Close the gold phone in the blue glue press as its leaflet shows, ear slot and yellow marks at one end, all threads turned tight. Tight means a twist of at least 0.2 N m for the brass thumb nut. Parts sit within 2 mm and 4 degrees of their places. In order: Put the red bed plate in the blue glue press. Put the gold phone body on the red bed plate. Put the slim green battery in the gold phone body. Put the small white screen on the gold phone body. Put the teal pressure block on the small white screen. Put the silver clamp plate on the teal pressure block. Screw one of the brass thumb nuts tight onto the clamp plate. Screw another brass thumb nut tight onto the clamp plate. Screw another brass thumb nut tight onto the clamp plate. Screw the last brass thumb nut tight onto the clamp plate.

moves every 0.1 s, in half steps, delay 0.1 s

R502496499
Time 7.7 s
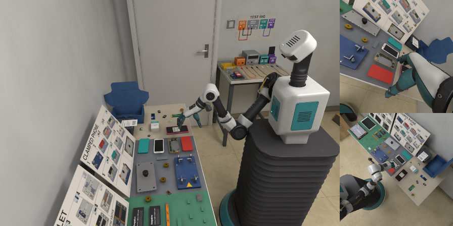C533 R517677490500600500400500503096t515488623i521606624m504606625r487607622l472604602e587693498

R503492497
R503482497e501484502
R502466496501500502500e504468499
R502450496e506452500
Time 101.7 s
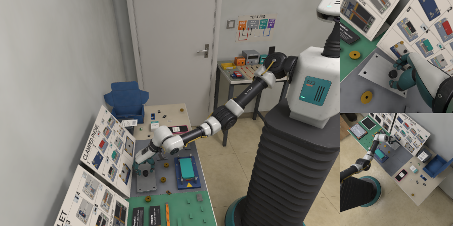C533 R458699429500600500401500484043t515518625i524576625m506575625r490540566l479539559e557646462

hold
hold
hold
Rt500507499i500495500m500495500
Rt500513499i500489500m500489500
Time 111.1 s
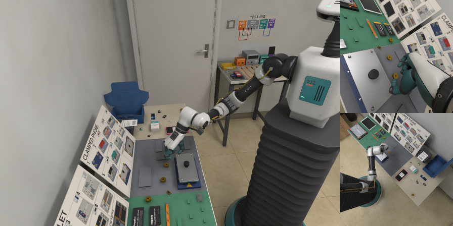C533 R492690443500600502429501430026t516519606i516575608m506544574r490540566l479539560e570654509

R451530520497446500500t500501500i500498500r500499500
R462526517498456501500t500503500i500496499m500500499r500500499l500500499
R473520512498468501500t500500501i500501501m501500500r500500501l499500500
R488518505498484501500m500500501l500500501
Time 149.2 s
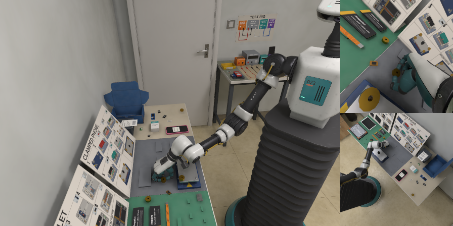C533 R480709423500600500403500475011t518528607i518565608m507544566r490540558l479540553e574660469

R523422517500492500500
R541424536500486500500
R562442558500478500500m500501499r499502499l500501499
R578468573500472500500
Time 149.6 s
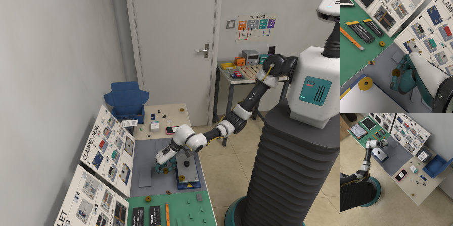C533 R486694429499600500405499468012t518528607i518565608m507544563r490541556l478541551e576662480

R590488581502470499500
R590492581500470497500
R586494577500470497500
R583494574499470498500
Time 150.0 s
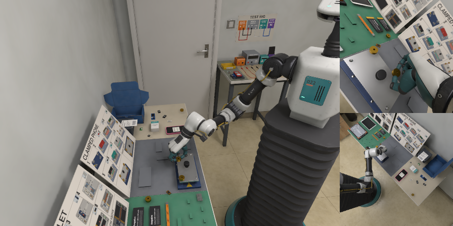C533 R503693445499600500414499449012t518528607i518565608m507545563r490543556l478542551e582659511

R573496561499474498500
R558496547499478498500
R537504529500486497500
R520510512
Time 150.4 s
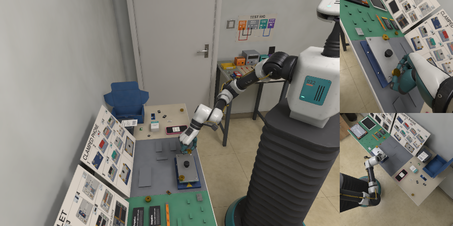C533 R514692455499600500422499437012t518528607i518565608m507545563r490543556l478542551e580641536

R507510502
hold
R502498499500498500500
R502498499
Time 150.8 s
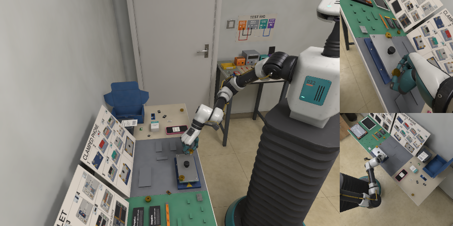C533 R515694456500600500423500437012t518528607i518565608m507545563r490543556l478542551e581640537

hold
hold
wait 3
R498498494
hold
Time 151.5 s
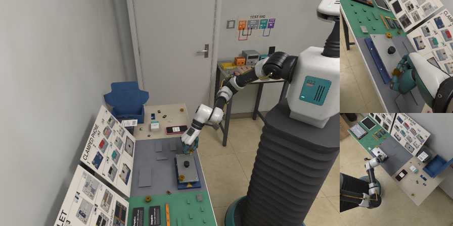C533 R515694456500600500423500436012t518528607i518565608m507545563r490543556l478542551e581640537

hold
hold
R500502497
R500506497
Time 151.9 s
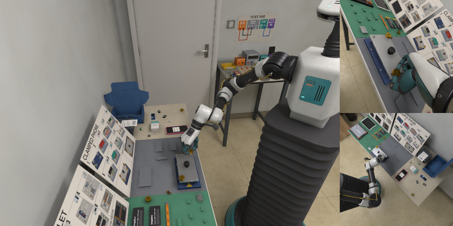C533 R515694455500600500423500436012t518528607i518565608m507545563r490543556l478542551e581642536

R500506497
R500506497
R500506497
R500506497
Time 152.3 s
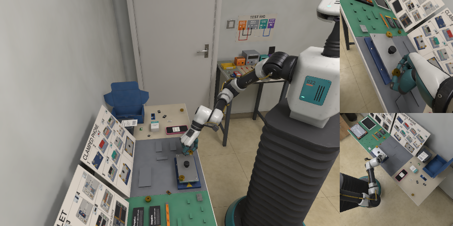C533 R515696455500600500423500436012t518528607i518565607m507545563r490543556l478542551e582643535

hold
R502506499500502500500
hold
hold
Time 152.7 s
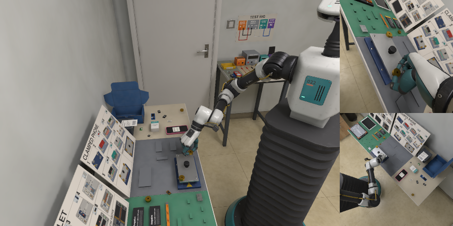C533 R515696455500600499423499437012t518528606i518565607m507545563r490543556l478542551e583644535

R502496499
R502488499
R500488497
Rt499505497i501493498
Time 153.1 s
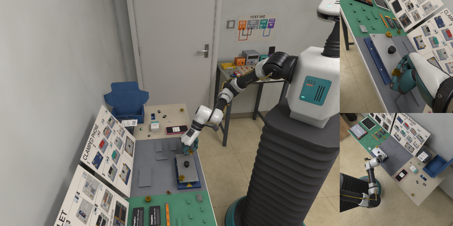C533 R515695455500600499423500437012t518528607i518565607m507545563r490543556l478542551e582642536

hold
hold
hold
hold
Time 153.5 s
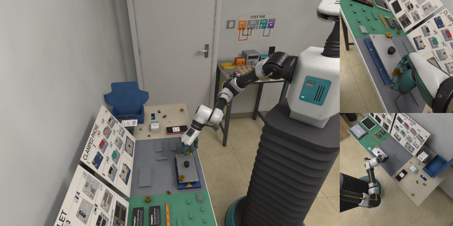C533 R515695455500600499422500437011t517529606i517565608m507545563r490543556l478542551e582642536

hold
hold
R502502499
R503506500498498501500
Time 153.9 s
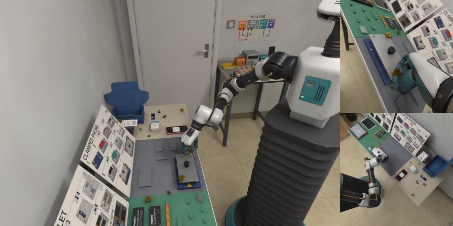C533 R515695455500600499422500437011t517529606i517565608m507545563r490543556l478542551e582642536

R503508500
R503506500
R502504499
R502500499
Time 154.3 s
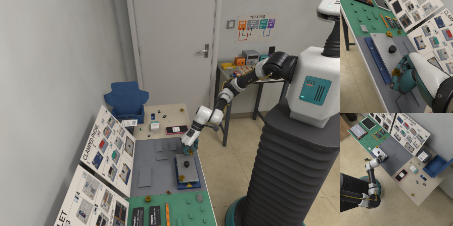C533 R515696456499600498423498436011t517529606i517565608m507545563r490543556l478542551e583643536

hold
R502500499500500500500
hold
hold
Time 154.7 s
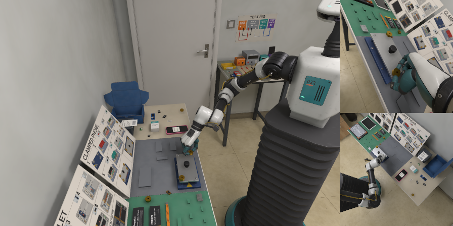C533 R515696456499600498423498436011t517529606i517565608m507545563r490543556l478542551e583642536

R500498497500516500500
R502498499500532500500
R502498499500542500500
R502498499500542500500
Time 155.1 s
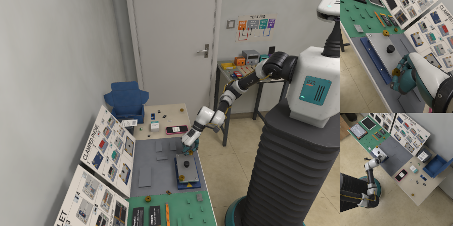C533 R515696456499600498415498447011t517529606i517565608m507545563r490543556l478542551e585646534

R502498499500540500500
R502498499502538499500t500503499i501494498
R502498499503526497500t500501499i500498499
R503498497503510497500t500499500i500501500
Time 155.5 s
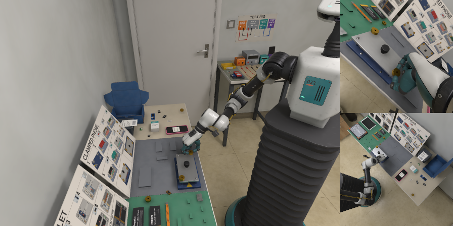C533 R516696456499600499404499472012t517528606i517565608m507545563r490543556l478542551e593658523

R515498493503490497500t500497500i500503500
R525498492502478499500t500497500i500503500
R513498515500472500500
R492500541500474500500
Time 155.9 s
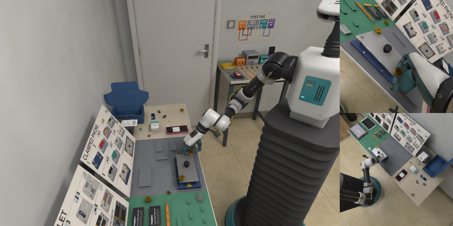C533 R518696455500600500406500465018t517526606i517572609m507545563r490543556l478542551e593657524

R474500535500472500500i500495499
R466498494500472500500i500494498
R478496453500470500500i500499499m500499504r500498502l500499501
R513496429500468500500m500499506r500498506l501498505
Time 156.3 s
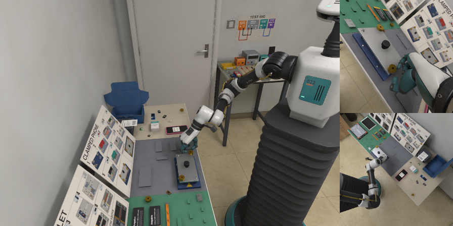C533 R513697457500600500416500446016t517525606i517568608m507544564r490542556l478541551e584646533

R537498451500474500500m500500506r500500505l500499504
R539494493t504503499m500500505r500500504l500499502
R515498540l500500502
R483500564m500500503r500500502l500500503
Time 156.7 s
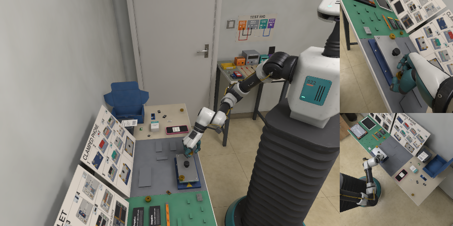C533 R518696453500600500423500436016t517525606i517569608m507544571r490541562l478540555e587650531

R461500544r500500502
R460502500i500493498r500500502l501500502
R487496451i500497499m500500501
R521496429r500500502l501500501
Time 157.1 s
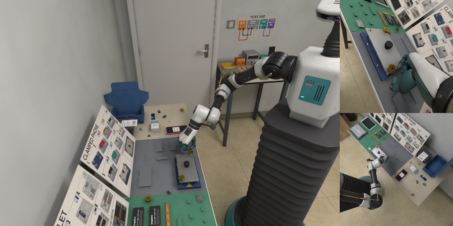C533 R512697458500600500423500437015t517526606i517568607m507544573r490541564l478540558e579636539

R542496454i500501500m500500501
R542496494r500499501
R512500539t502502499
R481500564l500499501
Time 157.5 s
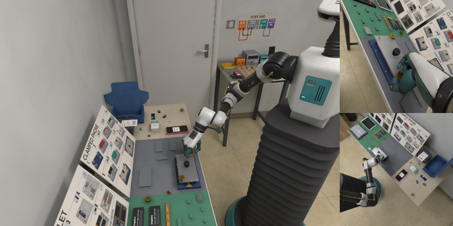C533 R519696453500600500423500437016t517525606i517569607m507544574r490540566l479540559e587650531

R461500544t499500500i500498500
R462502498t499500500i500494499
R487496451
R523494431
